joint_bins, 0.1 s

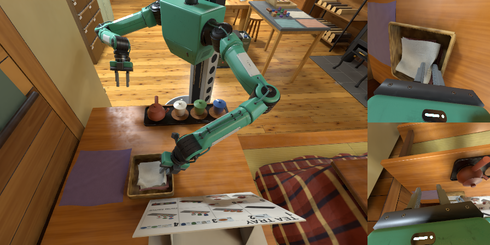R joints 70 35 -74 121 -123 75 31, 546 -25 152, 41 39 -82, -77 63 -9, 41. L joints 61 66 -69 81 93 -58 -120, 672 479 40, 36 -30 -89, -69 55 -46, 20. Torso joints 529. Base. Camera 837 745 725, -46 -45 -76, -72 69 2

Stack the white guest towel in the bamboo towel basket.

128 128 128 128 128 128 128 95 128 129 128 129 128 128 128 61 128 128 128 128
